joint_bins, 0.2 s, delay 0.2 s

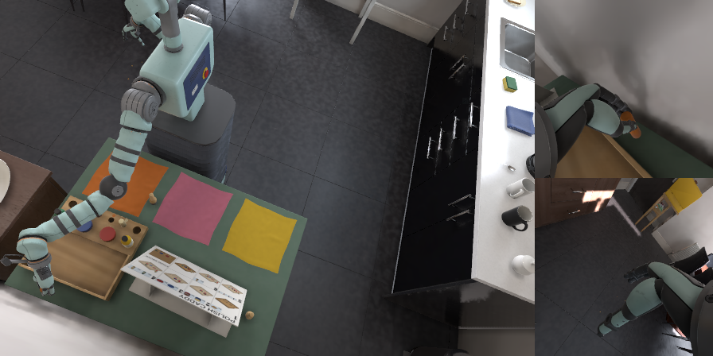R joints 10 13 2 131 65 -139 62, 379 -252 921, -16 0 -99, 99 0 -16, 81, tips 13 -10 103, 18 89 104, 3 90 105. L joints -5 56 52 52 27 -89 131, 94 884 909, 20 38 -90, 89 -46 1, 12, tips 13 -27 105, 17 -51 106, 4 -53 105. Torso joints 297. Base. Camera -451 820 2214, -2 -45 -89, -93 -33 19

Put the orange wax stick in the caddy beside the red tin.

128 128 128 128 128 128 128 255 128 128 128 128 128 128 128 128 128 117 111 144 175 141 99 122 1 128 128 128 128 128 128 128 128 128 128 128 128 128
